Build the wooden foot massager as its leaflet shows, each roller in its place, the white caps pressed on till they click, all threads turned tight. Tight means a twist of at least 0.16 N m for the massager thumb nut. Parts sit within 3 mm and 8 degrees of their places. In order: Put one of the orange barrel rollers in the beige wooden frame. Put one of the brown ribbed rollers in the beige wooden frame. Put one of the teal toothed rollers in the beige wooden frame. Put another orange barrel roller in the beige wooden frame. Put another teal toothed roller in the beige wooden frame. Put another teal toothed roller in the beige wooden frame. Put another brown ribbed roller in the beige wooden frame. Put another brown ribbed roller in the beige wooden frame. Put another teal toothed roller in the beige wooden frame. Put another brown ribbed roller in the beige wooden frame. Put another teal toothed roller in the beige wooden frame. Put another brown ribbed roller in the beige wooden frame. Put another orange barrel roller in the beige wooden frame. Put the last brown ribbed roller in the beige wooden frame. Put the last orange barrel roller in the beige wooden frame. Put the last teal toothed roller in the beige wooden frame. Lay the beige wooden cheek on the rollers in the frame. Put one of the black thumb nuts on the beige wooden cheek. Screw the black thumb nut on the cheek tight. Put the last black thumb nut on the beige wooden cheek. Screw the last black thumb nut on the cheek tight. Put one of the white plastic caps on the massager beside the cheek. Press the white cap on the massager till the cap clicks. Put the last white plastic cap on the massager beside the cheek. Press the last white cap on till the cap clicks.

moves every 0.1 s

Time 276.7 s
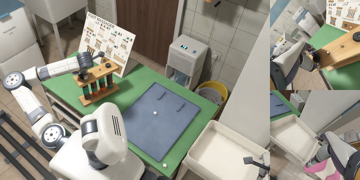C549 R623726348500600500546500589096t515488623i521606624m504606625r487607622l472604602e592733270 L429740484499600500564500423033t516477625i524429626m506429625r490460566l479461560e369703434

L500500500500501500500
Lt500495500i500507499m500505500
L500500500500502500500t500495500i500502499m500506499
Lt500500499m500506499
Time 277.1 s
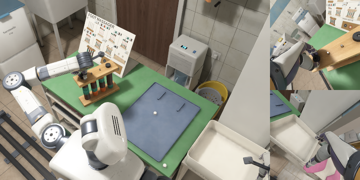C549 R623726348500600500546500589096t515488623i521606624m504606625r487607622l472604602e592733270 L429740484499600500563500423024t515473625i524434626m506434626r490460566l479461560e368703434

L501500500500502500500t500497499i499504499m500501499
L501500500500505500500t501493498i499506499m500502499r500500498l500500499
L501500499500509500500t501490498i499507499m500503498r500500497l500500497
L500500499500521499500t501490498m500505499
